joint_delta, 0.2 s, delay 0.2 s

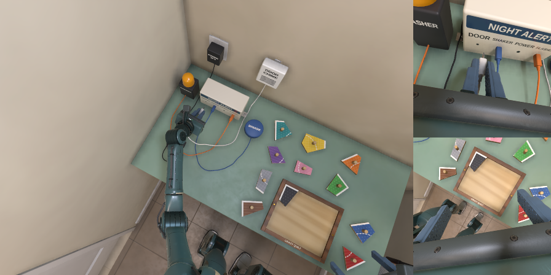R joints 65 46 -52 139 -103 95 36, 347 -102 335, 28 33 -90, 75 -67 -1, 110. L joints 11 24 30 70 47 -49 138, 530 552 74, 79 6 -61, 7 -100 0, 12. Torso joints 483. Base. Camera 260 324 1044, 19 14 -97, 57 -82 -1

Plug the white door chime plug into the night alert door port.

R500501500501500500500500 L560501486392486558476488 B500500500
